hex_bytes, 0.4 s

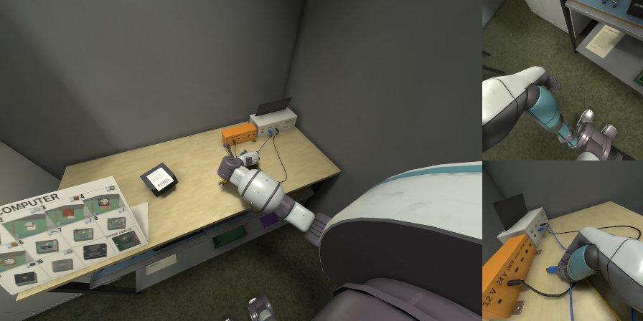R 35 678 631, -11 65 75, 99 0 14, 0, tips 23 48 154, 25 67 155, 9 54 80. L -233 845 -151, 47 88 7, 88 -47 6, 119, tips 21 14 152, 30 -130 154, 6 -130 154. Base. Head -31 49. Camera 1496, 0 76 66, 100 0 0

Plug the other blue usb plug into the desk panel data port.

8FD7FE754800800800FFF7F47918247E685F82380080E7F5800800800800800800000800800800800800800800800800800800800800800
